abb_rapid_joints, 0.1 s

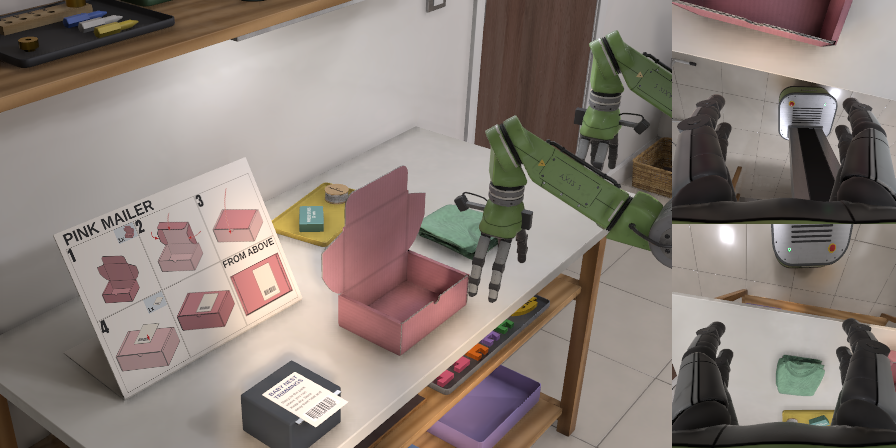R joints -7 -58 95 81 106 164 23, 352 -164 196, 0 0 -100, 0 100 0, 126, tips 18 -74 147, 18 74 147, -18 74 147, -18 -74 147. L joints -1 -37 79 70 60 -147 151, 417 192 136, 0 0 -100, 0 -100 0, 126, tips 18 74 147, 18 -74 147, -18 -74 147, -18 74 147. Torso joints 732. Base. Camera -8 1523 993, 43 -76 -48, -87 -50 0
T_ROB_R: MoveAbsJ [-7.0,-58.2,95.1,81.2,105.8,163.9,22.8], vmax, fine, tool0;
T_ROB_R: g_MoveTo 126.1;
T_ROB_R: Set_thumb [18.4,-73.8,146.7];
T_ROB_R: Set_index [18.4,73.6,146.7];
T_ROB_R: Set_middle [-18.4,73.6,146.7];
T_ROB_R: Set_ring [-18.4,-73.6,146.7];
T_ROB_L: MoveAbsJ [-1.0,-36.6,79.4,69.7,59.7,-147.5,150.7], vmax, fine, tool0;
T_ROB_L: g_MoveTo 126.1;
T_ROB_L: Set_thumb [18.4,74.0,146.6];
T_ROB_L: Set_index [18.4,-74.1,146.5];
T_ROB_L: Set_middle [-18.4,-74.1,146.5];
T_ROB_L: Set_ring [-18.4,74.1,146.5];
Set_torso [732.0];
Set_base [0.0,0.0,0.0];

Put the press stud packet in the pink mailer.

T_ROB_R: MoveAbsJ [-6.9,-58.1,95.1,81.0,105.9,163.8,22.7], vmax, fine, tool0;
T_ROB_L: MoveAbsJ [-1.1,-36.6,79.6,69.5,59.8,-147.6,150.9], vmax, fine, tool0;
